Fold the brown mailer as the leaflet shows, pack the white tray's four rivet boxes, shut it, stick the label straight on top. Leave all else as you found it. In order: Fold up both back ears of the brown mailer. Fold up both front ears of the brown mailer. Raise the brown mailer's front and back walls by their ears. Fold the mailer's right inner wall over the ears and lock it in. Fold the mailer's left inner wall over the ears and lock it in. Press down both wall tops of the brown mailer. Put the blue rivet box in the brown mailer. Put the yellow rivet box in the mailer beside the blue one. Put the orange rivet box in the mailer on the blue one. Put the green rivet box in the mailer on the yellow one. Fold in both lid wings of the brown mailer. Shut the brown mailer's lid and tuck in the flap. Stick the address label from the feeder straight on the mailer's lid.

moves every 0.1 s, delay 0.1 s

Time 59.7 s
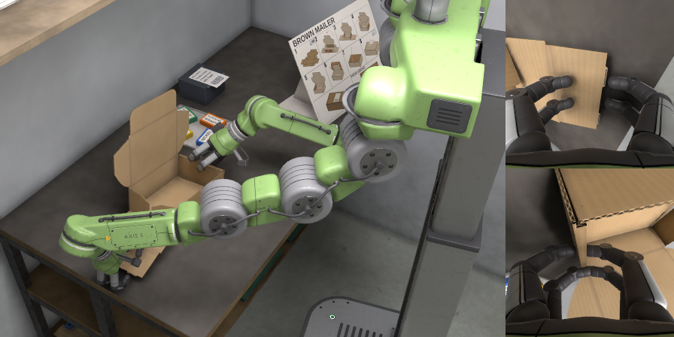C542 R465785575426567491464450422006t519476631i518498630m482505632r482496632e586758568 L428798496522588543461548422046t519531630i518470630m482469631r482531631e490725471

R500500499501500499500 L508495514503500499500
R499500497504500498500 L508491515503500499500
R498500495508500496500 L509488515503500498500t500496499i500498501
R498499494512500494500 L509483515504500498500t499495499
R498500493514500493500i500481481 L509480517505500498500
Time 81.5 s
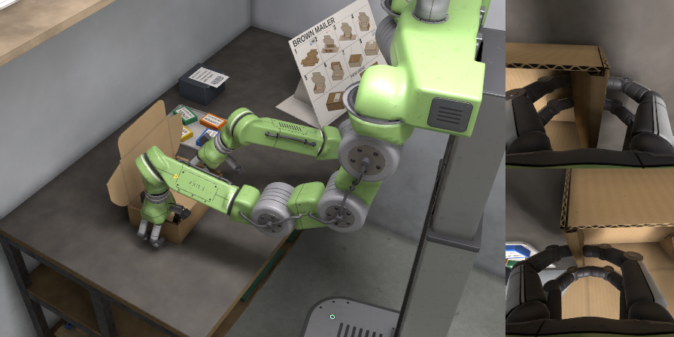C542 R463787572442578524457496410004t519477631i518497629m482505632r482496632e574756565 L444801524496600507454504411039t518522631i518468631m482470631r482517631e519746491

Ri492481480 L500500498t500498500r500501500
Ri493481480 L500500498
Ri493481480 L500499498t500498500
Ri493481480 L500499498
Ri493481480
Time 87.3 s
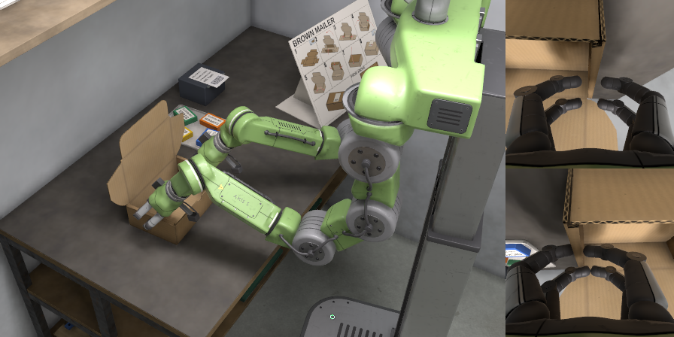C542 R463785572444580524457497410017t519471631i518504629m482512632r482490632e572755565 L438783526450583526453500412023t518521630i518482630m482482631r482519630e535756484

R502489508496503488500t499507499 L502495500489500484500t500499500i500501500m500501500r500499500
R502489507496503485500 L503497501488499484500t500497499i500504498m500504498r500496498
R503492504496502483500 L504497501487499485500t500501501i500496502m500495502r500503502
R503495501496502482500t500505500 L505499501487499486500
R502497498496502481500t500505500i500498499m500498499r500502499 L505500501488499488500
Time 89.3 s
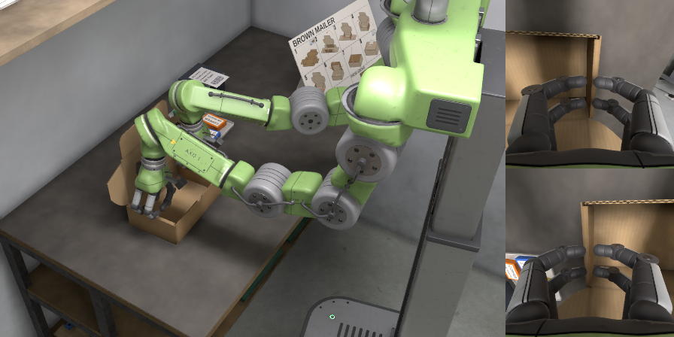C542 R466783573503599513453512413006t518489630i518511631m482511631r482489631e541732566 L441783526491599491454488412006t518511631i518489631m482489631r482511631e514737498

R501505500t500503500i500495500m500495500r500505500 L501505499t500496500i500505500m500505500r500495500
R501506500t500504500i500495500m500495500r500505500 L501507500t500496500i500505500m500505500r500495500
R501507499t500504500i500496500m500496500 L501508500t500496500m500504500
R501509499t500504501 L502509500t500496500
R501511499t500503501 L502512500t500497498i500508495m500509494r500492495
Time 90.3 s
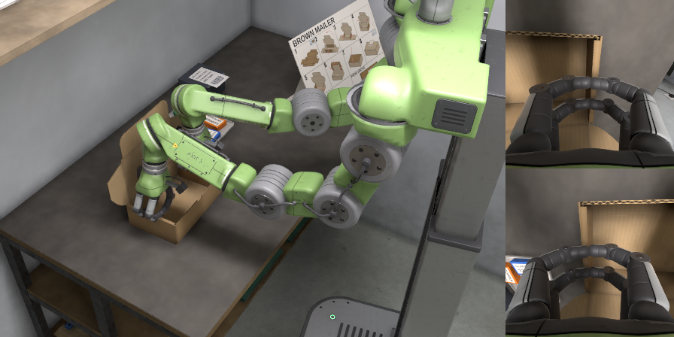C542 R466785573501599512453512413000t518494627i518505629m482505629r482494628e541734566 L441786526490599491454487412000t518506628i518496628m482495630r482505629e514739498

R502508499t500509496i500483489m500483489r500518490 L502508500
R502499499t500507498i500487492m500487492r500514493 L502499500
R501487500 L501487500m500520485
R502477500i500487492m500486491r500515492 L501477500
R503480499t500508496i500486490m500485490r500515491 L503479500
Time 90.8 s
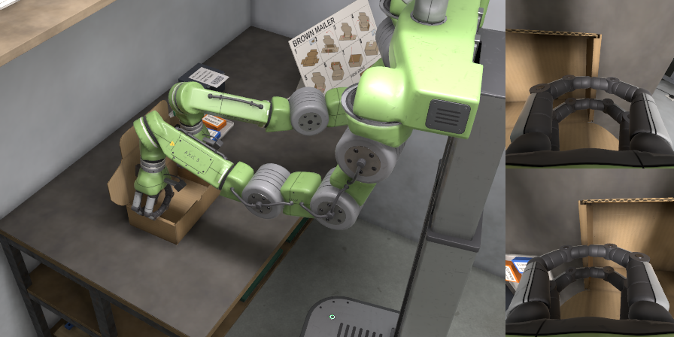C542 R466781573503599512453512413000t519494628i518504630m482505630r482495629e541731566 L441781526491599491454488412000t518506629i518496629m482495630r482505630e514736498

R504491499i500485489m500484489r500516490
Rt500509495i500484489m500483488r500517489
Ri500483489m500482488
Rt500510494i500483488m500482487r500518488 L500500500
Ri500482487m500481487
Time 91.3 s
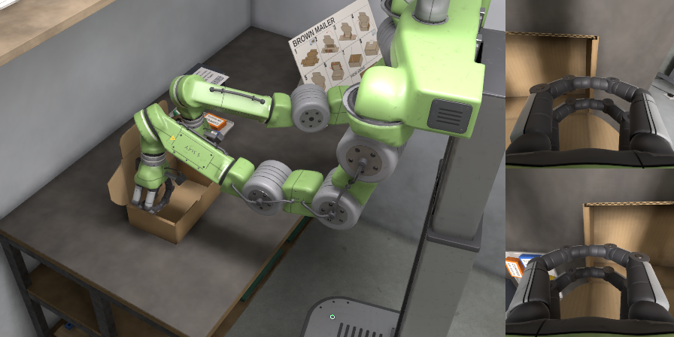C542 R467779573502599512453512413000t519494629i518504630m482505630r482495630e541730566 L441779526491599491454488412000t518506629i518496629m482495630r482505630e514735498

R501500499t500506496i500487491m500486491r500514492 Lt500492495i500515490m500516489r500484489
Rt500502499i500493496m500492496r500507496 Lt500496498i500509495m500510494r500490494
Rt500498501i500499499m500498499r500502499 Lt500501500i500502498m500503498r500497498
Rr500501499 Lt500502500i500500499m500501499r500499499
Rt500499500i500499498m500498498 Lt500502500r500499499
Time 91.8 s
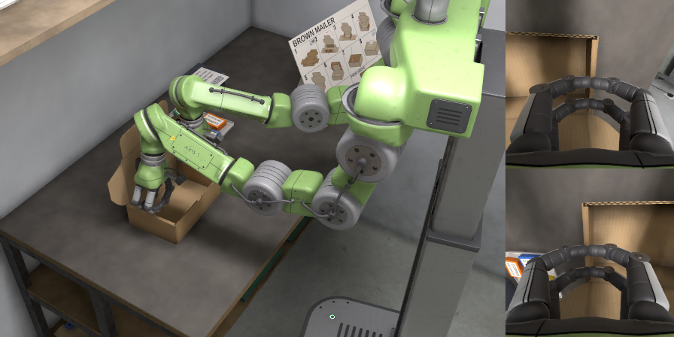C542 R466779572502599512453512413000t519492629i518505631m482506631r482494630e541730566 L442779526491599491454488412000t518507629i518495630m482494630r482506630e514735498

Lm500501498
Lt500503503i500499502m500499501r500501502
Lt500516513i500486512m500485512r500514511
Rm500498498 Lt500537519i500458520m500459520r500542520
Lt501555514i500441515m500442515r500561515
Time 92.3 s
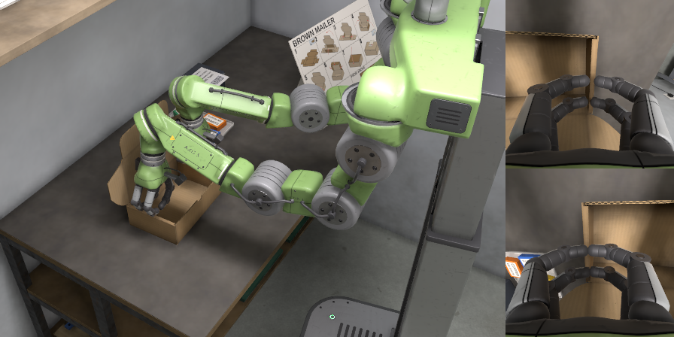C542 R466779572502599512453512413000t519491629i518505630m482506631r482494630e541730566 L441779526491599491454488412015t518518638i518487637m482486638r482513637e514735498

Ri500498499 Lt501546505i500446504m500447504r500555504
Rt500501500 Li500467497
Lt500513498i500485497
Lr500504499
Rr500501499 Lt500503499
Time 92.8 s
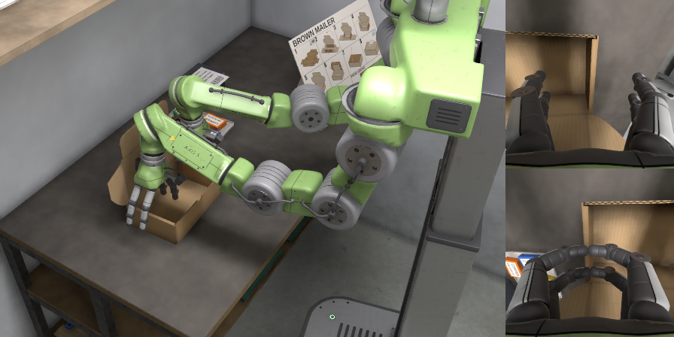C542 R466779572502599512453512413000t519492629i518505630m482507630r482494630e541730566 L441779526491599491454488412126t519574647i518425647m482426647r482575646e514735498

hold
Rt500498503i500500501m500500501r500499502 Li500501500r500499500
Rt500485513i500514512m500513511r500486512
Rt500464519i500541520m500542520r500458520 Lr500499500
Rt500445514i500561515m500561515r500442515
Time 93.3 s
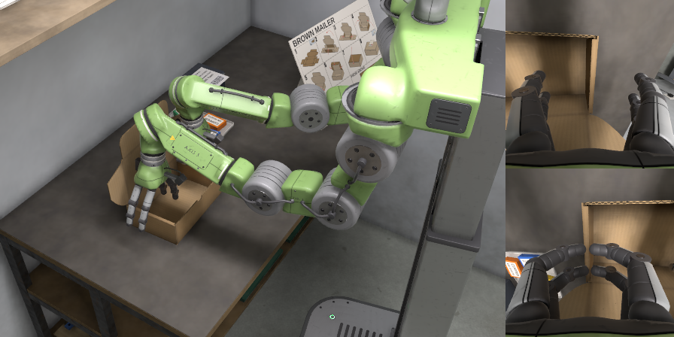C542 R466779572502599512453512413027t519476642i518519643m482520642r482479642e541730566 L441779526491599491454488412126t519574647i518426647m482426647r482574647e514735498

Rt500454505i500555504m500555504r500446505
Rt500473499r500468497
Rt500487498r500486497
hold
hold
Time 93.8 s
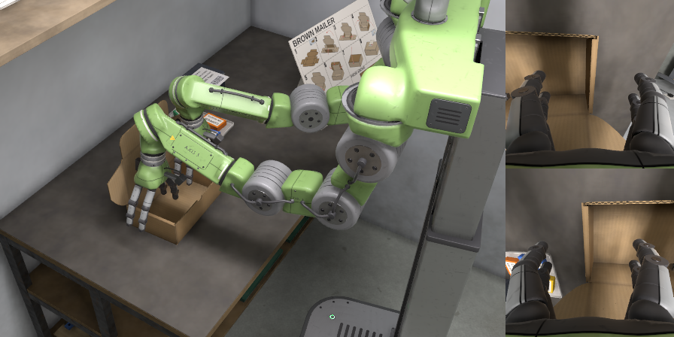C542 R466779572502599512453512413126t519427647i518573647m482574647r482425647e541730566 L441779526491599491454488412126t519574647i518426647m482426647r482574647e514735498

hold
R506488510t500509500i500495500m500494500r500507500 L499488496502505502500t500494500i500506500m500506500r500494500
R511478522500501501500t500512500i500489500m500488500r500512500 L497478493505510504500t500488500i500511500m500511500r500489500
R519481537499503502500t500511499i500489500m500488500r500511499 L495475489507515507500t500488500i500511500m500511500r500489500
R525489550498504503500t500508499i500490499m500489499r500510499 L493478487508520509500t500491499i500510499m500510499r500490499
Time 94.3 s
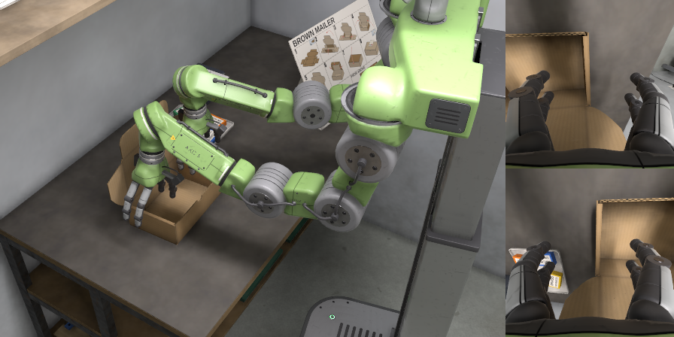C542 R469774579501599512452511413113t519436647i518566647m482566647r482435647e543729568 L440773524487599497445490417115t519566647i518435647m482434647r482566647e515735496

R525494558498504504500t500505500i500489500m500489500r500510500 L492480486508523510500t500494499i500510499m500510499r500490499
R519495562498505505500t500504500i500489500m500489500r500511500 L491482485507524510500t500495500i500511500m500510500r500489500
R505496562499505505500t500505500i500495500m500495500r500505500 L490484485506525510500t500494500i500512500m500511500r500488500
R491496560499504505500t500506500i500496500m500496500r500504500 L489486485505526508500t500493500i500512500m500512500r500487500
R479496554500504505500t500499500i500496500m500495500r500504500 L488486485504527506500t500492500i500512500m500511500r500488500
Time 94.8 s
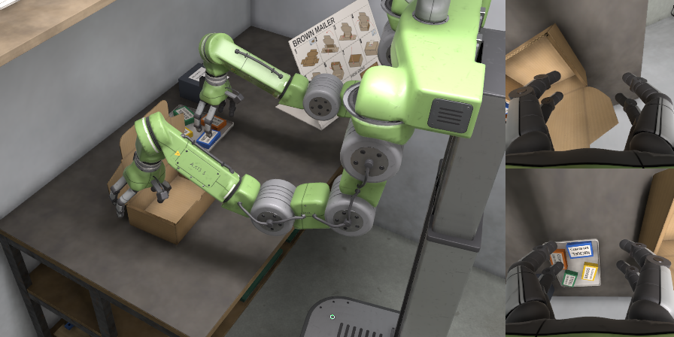C542 R476770614493599507443502418090t519446647i518552647m482552647r482447647e550731583 L434763516473594521414486451085t519554646i518453647m482452647r482547647e517740485

R472496546500503505500t500507501i500482500m500481500r500518500 L487485486503528504500t500492500i500512500m500512500r500488500
R474496534t500501500i500499500m500499500r500501500 L487485487502528502500t500492500i500512500m500512500r500488500
R480496524t500506500i500496500m500497500r500505500 L487484487502527500500t500491500i500512500m500512500r500488500
R489497512t500500499i500508500m500509500r500493500e489492507 L485483489502527497500t500491500i500512500m500512500r500488500e464473491
L483483491502527495500t500489500i500512500m500512500r500488500
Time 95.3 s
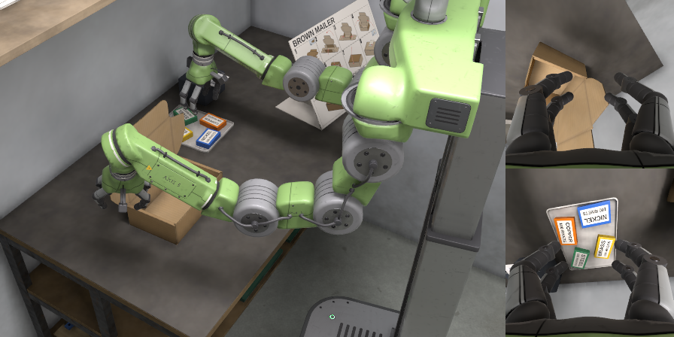C542 R465769631489599507441499419078t519451647i518545647m482545647r482455647e540725593 L426755510487592537401486499054t519540646i518470647m482469647r482530647e503731480

L479484496502527493500t500488500i500505500m500507500r500495500
L478486501503525493500t500488500i500505500m500506500r500495500
L483489505503519494500t500488500i500503500m500504500
L490493507502512496500t500498499i500507498m500507498r500493498e476463504
L493496508501508497500t500491497i500518494m500518494r500482494e482467505
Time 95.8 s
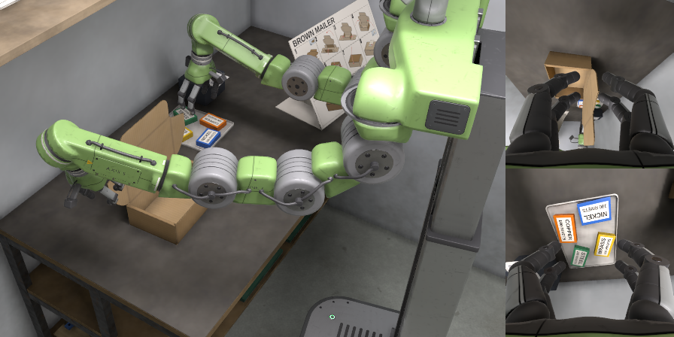C542 R464769631489599508441500419084t519450646i518550647m482550647r482451647e540725593 L417749510514590542407497536030t519524646i518478647m482478647r482522647e486710479

L493496509501508498500t500497500i500500501m500499500r500500501
L496496511501507498500t500492499i500507498m500507498r500494498
Re497503501 L503497517501504499500t500502502i500491503m500491503r500509503e493480505
L508500519500502500500t500502501
L508501512
